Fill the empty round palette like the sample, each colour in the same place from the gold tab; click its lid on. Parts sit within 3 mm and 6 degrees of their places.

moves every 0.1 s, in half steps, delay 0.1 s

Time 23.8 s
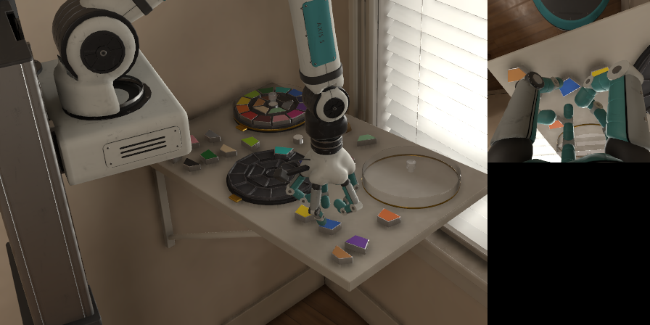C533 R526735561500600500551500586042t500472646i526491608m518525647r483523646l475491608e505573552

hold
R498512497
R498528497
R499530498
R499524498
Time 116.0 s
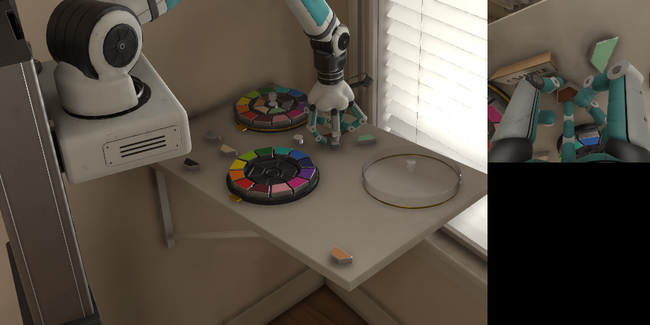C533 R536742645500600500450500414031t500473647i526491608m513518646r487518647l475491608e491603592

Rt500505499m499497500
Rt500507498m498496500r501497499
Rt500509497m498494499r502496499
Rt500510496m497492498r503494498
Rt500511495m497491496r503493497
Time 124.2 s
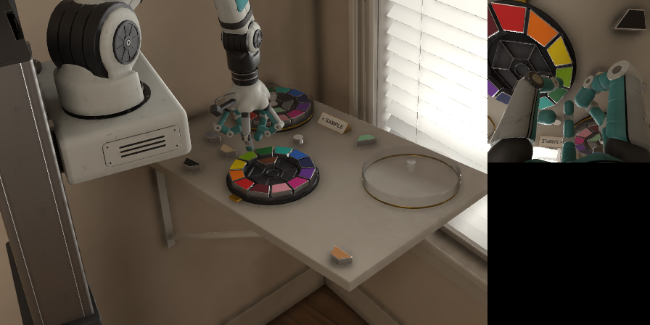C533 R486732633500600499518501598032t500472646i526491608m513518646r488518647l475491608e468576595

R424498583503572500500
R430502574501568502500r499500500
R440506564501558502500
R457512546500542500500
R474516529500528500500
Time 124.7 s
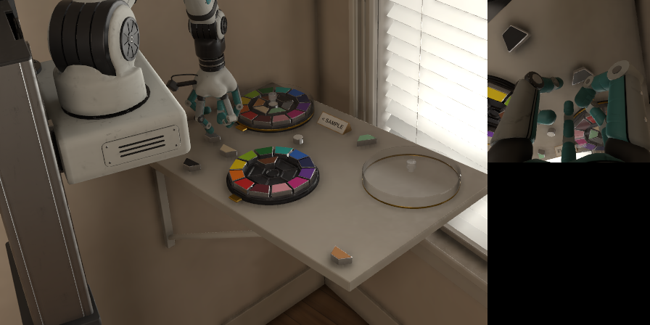C533 R467732655500600500572500570032t500472646i526491608m513518646r487518647l475491608e454582604

R487512512501514502500
R496502501503504500500
hold
hold
R499512498500502500500
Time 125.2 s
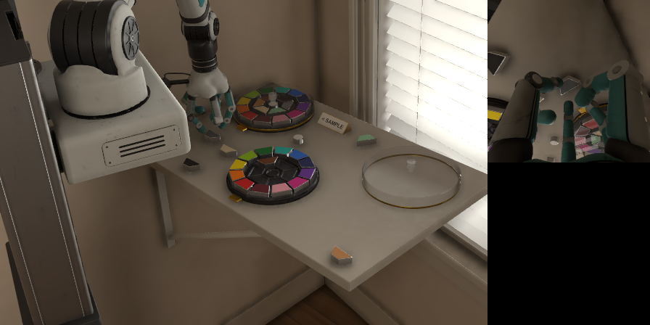C533 R464735659500600500580500560033t500472646i526491608m513518646r487518647l475491608e452586606

R499526498
R499530498
R499524498
R499512498
hold
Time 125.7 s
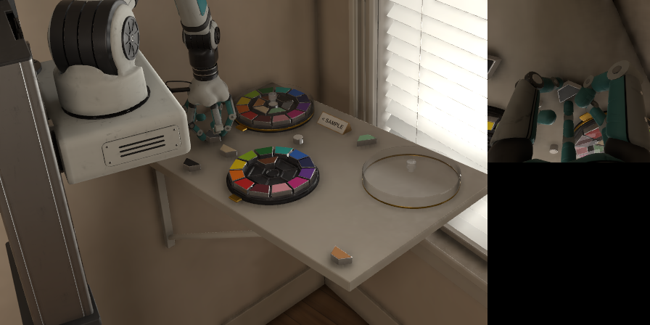C533 R464741659500600500581500559033t500472646i526491608m513518646r487518647l475491608e453591608

R499498496
hold
Rt500508501m497497500r502497500
Rt500510501
Rt500509500m498497500
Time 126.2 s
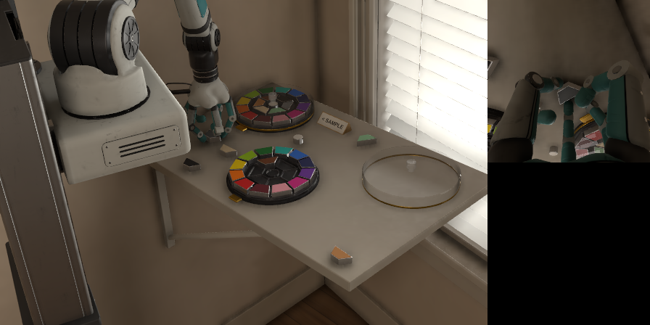C533 R464742659500600500581500559031t500473647i526491608m513518646r487517647l475491608e453591608

Rt500505499
Rt500507498m499497500r502498498
Rt500509497m498495499r503496497
Rt500510496m497493499r504495496
Rt500511495m497492497r504493496
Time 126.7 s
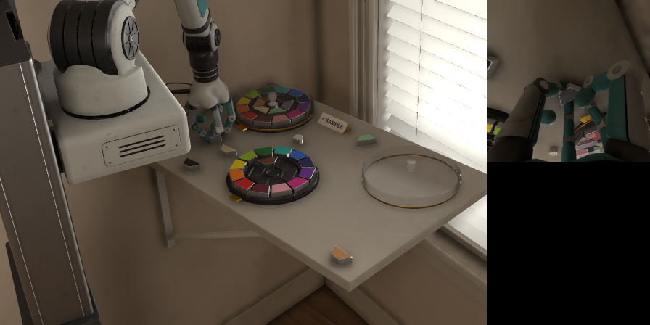C533 R464742659500600500581500559024t500481648i526491608m511517648r489517647l475491608e453591608

Rt500511494m496490496r504491496
Rt500511492m497490495r504489496
hold
hold
R499476498
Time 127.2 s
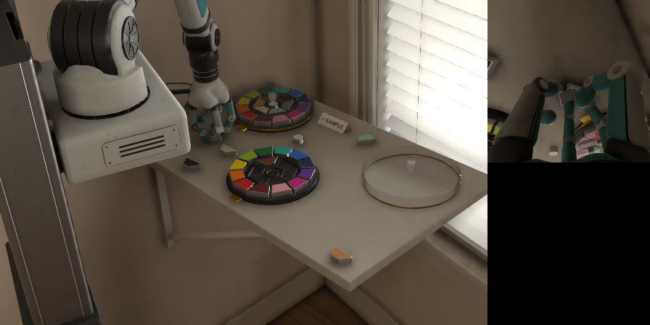C533 R464742659500600500581500559022t500481646i526491608m511515648r490516647l475491608e453591608

R500456497
R509448486500506500500
R522454469500512500500
R540466450500522500500
R557480433500532500500
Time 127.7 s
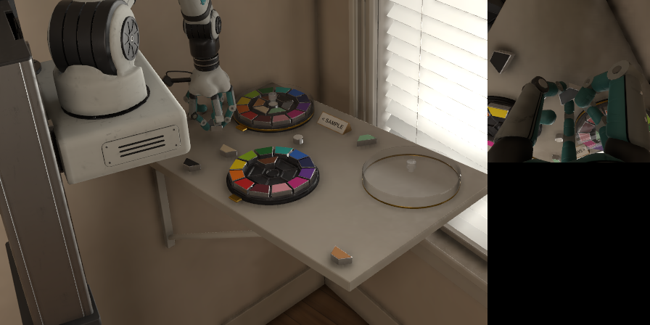C533 R466732656500600500583500556022t500480646i526491608m511515648r490515647l475491608e454582604

R570490419500540500500
R576496411500546500500
R579498405500548500500
R579498405500550500500
R579498405499550498500
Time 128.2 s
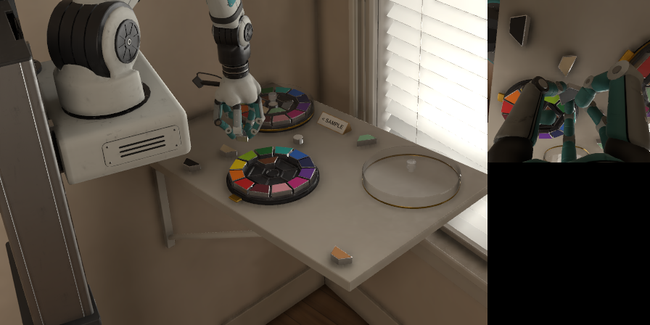C533 R485730635500600500598500521022t500480646i526491608m511515648r490515647l475491608e467575595

R578498407499550498500
R570502416500546500500
R560506426500542500500
R542512446499530498500
R527516465499520498500
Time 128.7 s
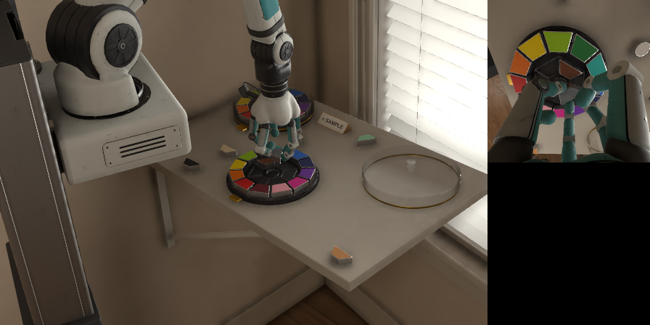C533 R504731611499600501597501476022t500480646i526491608m511515648r490515647l475491608e482572583

R513512483
R504504492
hold
hold
R499506498
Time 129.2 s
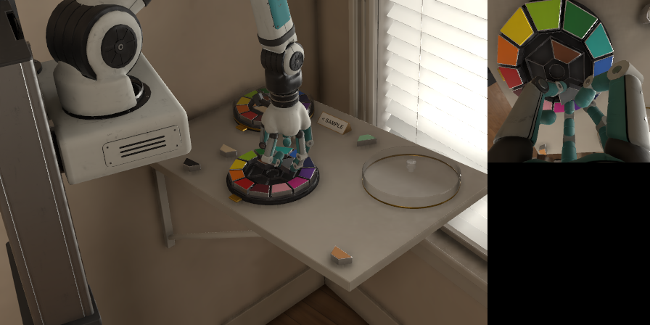C533 R508733607500600500595500468022t500480646i526491608m511515648r490515647l475491608e486574582

R499514498
R499516498
R498514497
R498508497
hold
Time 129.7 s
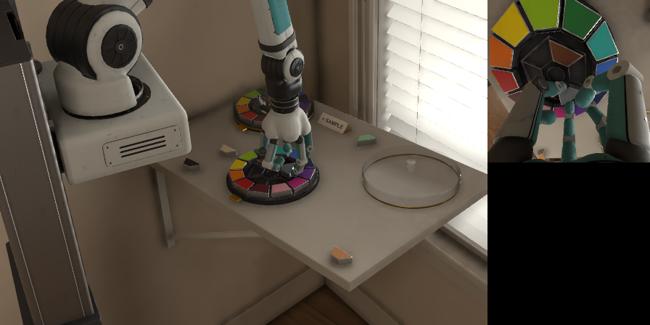C533 R508737607500600500595500468022t500480646i526491608m511515648r490515647l475491608e487577583

hold
Rt500496501m502502500r498502500
Rt500494501m503504500r497504500
Rt500493502m504505500r496505500
Rt500496501m502503500r498503500
Rt500501500m500500501r500501501
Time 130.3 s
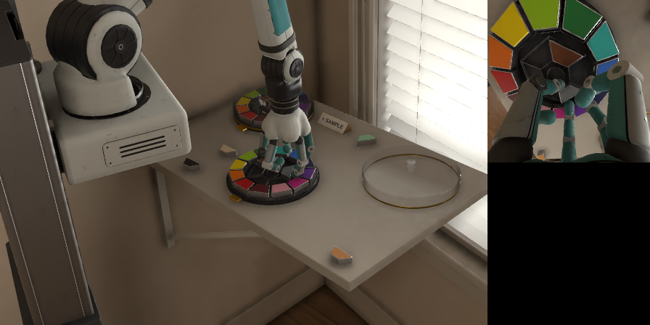C533 R508737607500600500595500468028t500476647i526491608m513517647r488518647l475491608e487578583

Rt500504499m498498501r501499501
Rm496496500r503497501
Rm497497500r503496500
Rm499499500r502498500
Rm501501499r500500499
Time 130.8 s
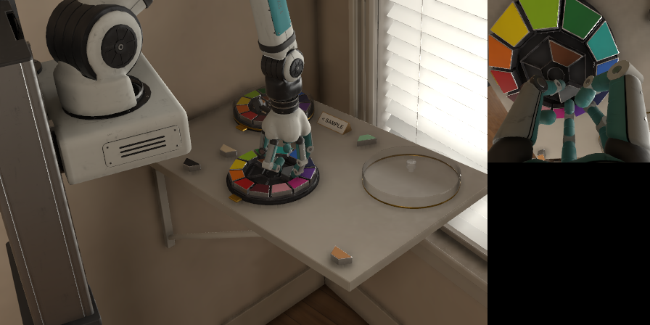C533 R508737607500600500595500468025t500477647i526491608m511516648r490516648l475491608e487578583

Rm503502499r498502499
Rr496504500
Rt500494500m501502499r497502499
hold
hold
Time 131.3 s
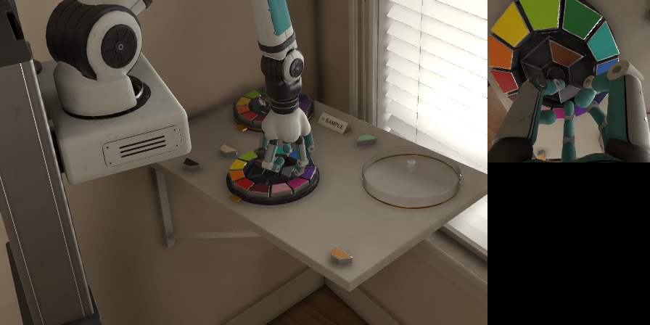C533 R508737607500600500595500468031t500474647i526491608m514518647r487518646l475491608e487578583

hold
Rr500500501
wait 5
R499478498
R502460499r500500499
R510466507500508500500
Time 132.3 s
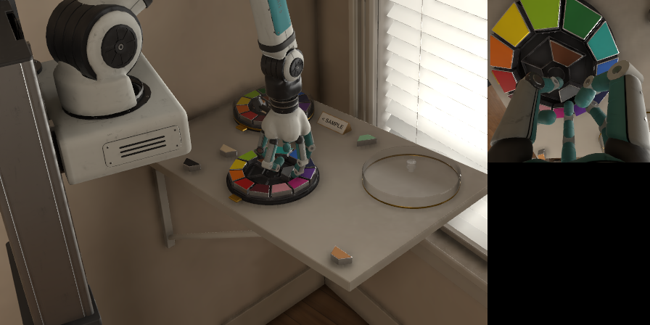C533 R508736607500600500595500468033t500471647i526491608m513518646r487518647l475491608e487576583

R523486515500516500500
R541496529500528500500r500500501
R558498542500540500500r500500501
R572498551500548500500
R579498556500552500500
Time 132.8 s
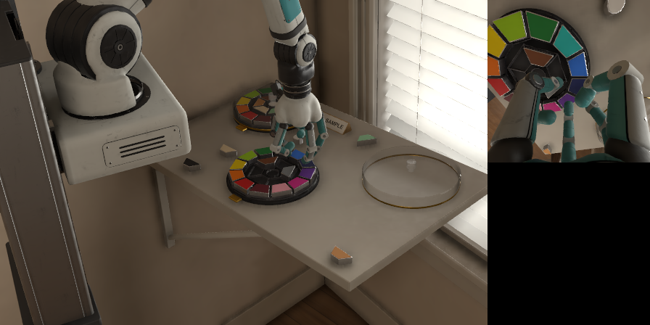C533 R517731613500600500586500449033t500471647i526491608m513518646r487518647l475491608e488576582

R581498560502554499500
R584498560500556497500
R584498560499554498500
R580498558500552500500
R572502551502548499500
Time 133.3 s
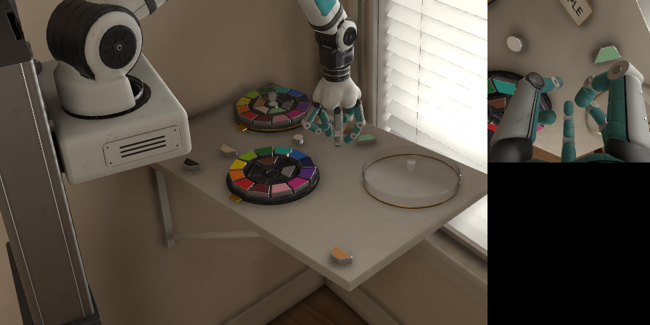C533 R540732630500600499551499414033t500471647i526491608m513518646r487518647l475491608e494590585

R563506545502542499500
R547512533502530499500
R530516520502520499500
R513510508
hold
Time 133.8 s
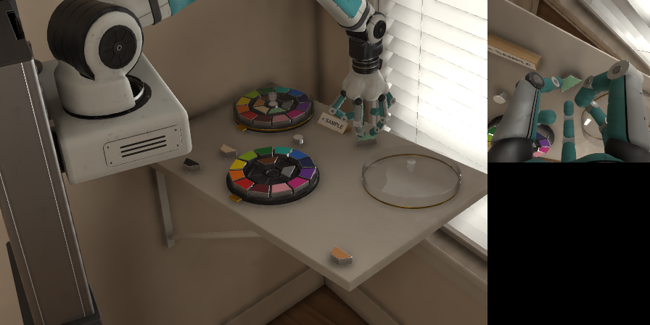C533 R555735641499600499519500402033t500471647i526491608m513518646r487518647l475491608e498607586

R499498498500500497500
hold
hold
R498512497
R498524497
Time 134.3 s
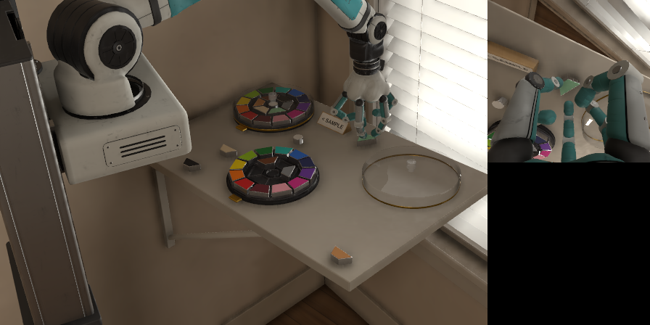C533 R556735641500600499518499402033t500471647i526491608m513518646r487518647l475491608e498607587

R499528498501500502500
R499522498
R498512497
hold
hold
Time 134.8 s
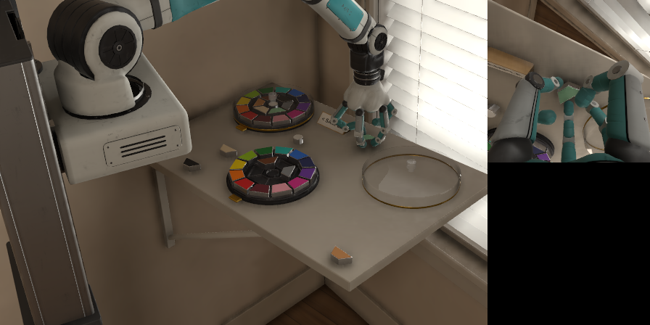C533 R555742641499600500518500402033t500471647i526491608m513518646r487518647l475491608e499613587

Rt500511500m497496500r502497500
hold
Rm498497500
Rt500505499m499498500
Rt500506497m498496499r502496498
Rt500508496m498495499r503495497
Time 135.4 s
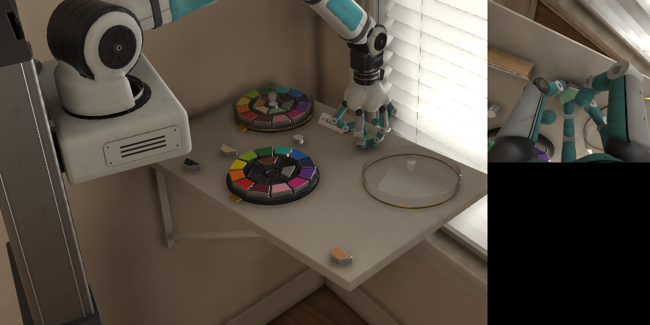C533 R555741641500600500518500402025t500480648i526491608m512517647r488517648l475491608e499613587

Rt500509495m497493498r504493497
Rt500510495m497492497r505492496
Rt500511494m496491496r505490495
Rt500512494m497491495r505489495
hold
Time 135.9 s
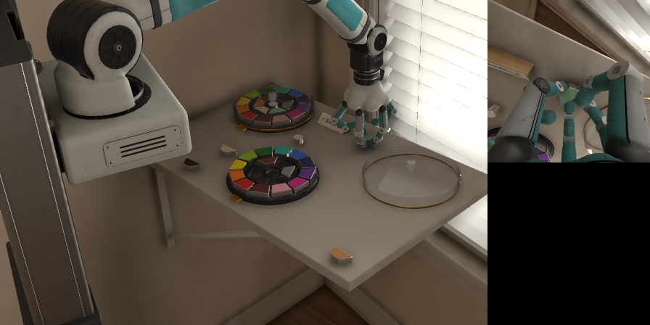C533 R555741641500600500518500402022t500481647i526491608m511516648r489516647l475491608e499613587

hold
R500476497
R498456497
R486448488
R469454475
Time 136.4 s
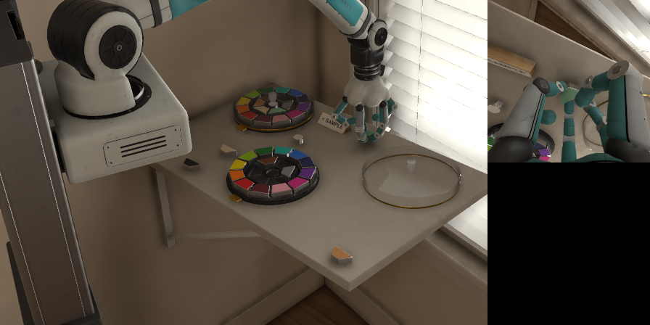C533 R555737641500600500518500402022t500481647i526491608m511516647r490516647l475491608e499609587

R450466460
R431478447
R415490436
R407494427
R403498422
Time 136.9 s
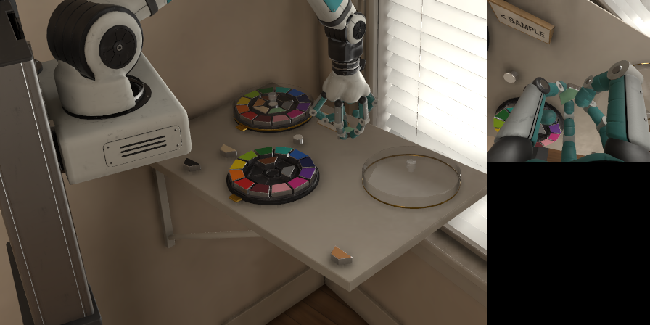C533 R540730630500600500518500402022t500481647i526491608m511515647r490516647l475491608e494588584

R401498424500500500500
R403498425
R404498427
R413502432498498501500
R425508441
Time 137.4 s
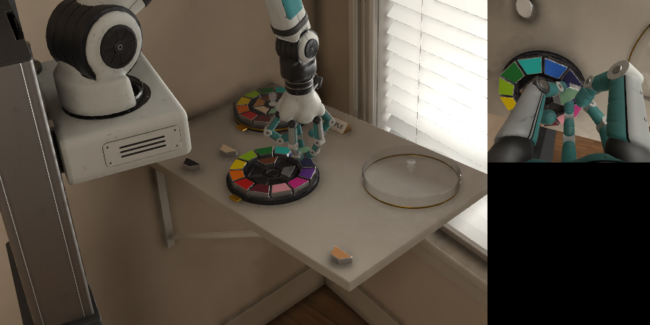C533 R517730613501600501518500402022t500481647i526491608m511515647r490516647l475491608e486573581

R445514456
R465518469
R483512483
hold
hold
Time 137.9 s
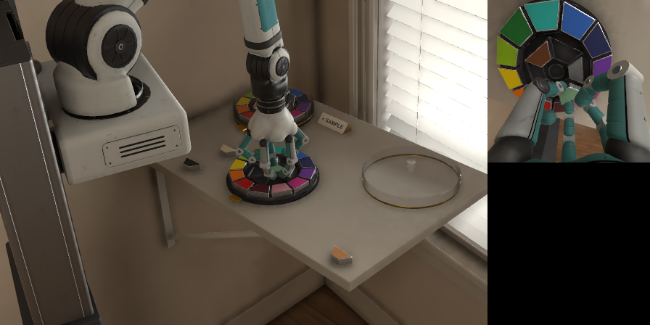C533 R501733601500600500518500402022t500481647i526491608m511515647r490516647l475491608e484572581

R499506498500498500500
R500514500
R499518498
R499516498
hold
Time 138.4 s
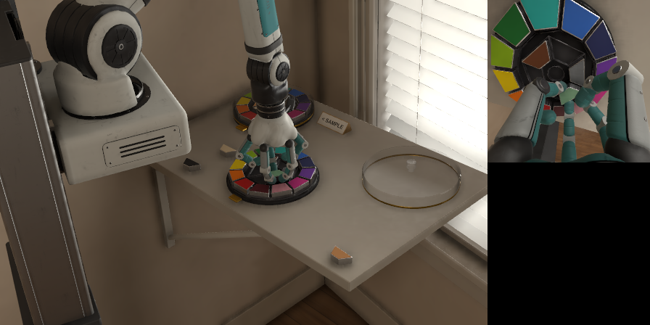C533 R501737601500600500519500402022t500481647i526491608m511515647r490516647l475491608e485574583

hold
hold
Rt500493500m502503500r498503500
Rt500490499m503505500r497505500
Rt500492498m504505500r496505500
Rt500496500m502502500r498503500
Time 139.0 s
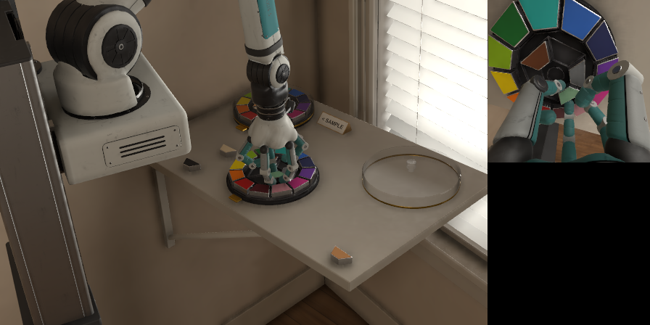C533 R501737601500600500519500402028t500476647i526491608m512517647r488517647l475491608e485575583

Rt500502501m500499500r500500501
Rt500504501m498497501r501498501
Rt500504500m498498501r503495500
Rt500503500m499499500r504495500
Rr501499500
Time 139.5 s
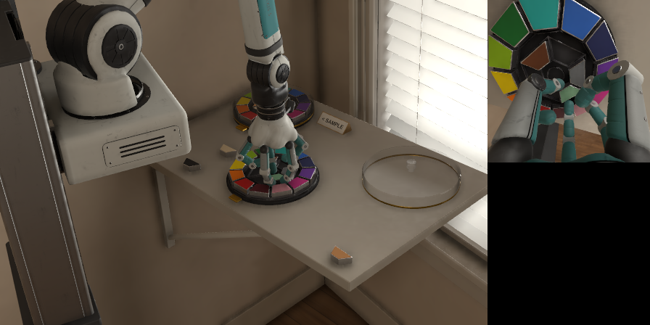C533 R501737601500600500519500402029t500475647i526491608m513517648r488517648l475491608e485575583

Rr499502499
Rr496505500
Rr497504499
Rt500495500m501501500r498502499
Rr499500499
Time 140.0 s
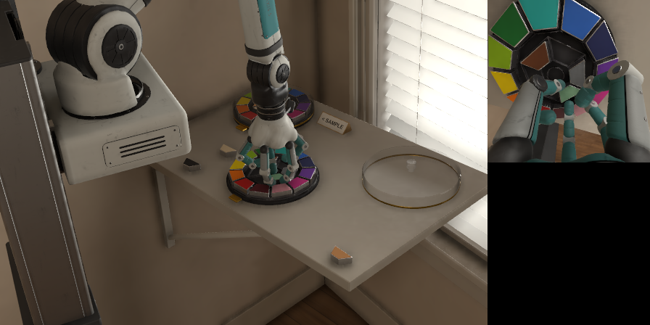C533 R501737601500600500519500402029t500477647i526491608m513517647r487519647l475491608e485575583

hold
Rr500499500
hold
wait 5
R499478498
R501460494500498500500
